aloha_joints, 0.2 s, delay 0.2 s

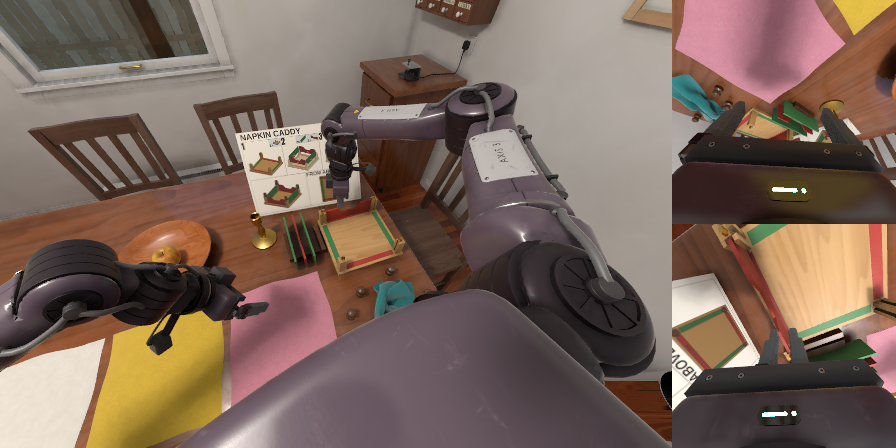R joints 97 47 -116 76 -71 9 62, 553 -341 115, 0 0 -100, -84 54 0, 15. L joints 74 44 -78 127 -72 -15 99, 389 29 184, 17 -39 -91, 92 39 0, 110. Torso joints 721. Base. Head -33 52. Camera 119 -42 674, 51 -33 -79, -54 -84 0
[1.286, 0.772, -1.369, 2.212, -1.257, -0.260, 1.737, 1.00, 1.692, 0.814, -2.021, 1.318, -1.234, 0.163, 1.089, 0.14, 0.721, 0.000, 0.000, 0.000, -0.576, 0.908]

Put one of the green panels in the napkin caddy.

[1.286, 0.772, -1.369, 2.212, -1.257, -0.260, 1.737, 1.00, 1.651, 0.791, -1.943, 1.360, -1.270, 0.115, 1.422, 0.14, 0.721, 0.000, 0.000, 0.000, -0.575, 0.908]
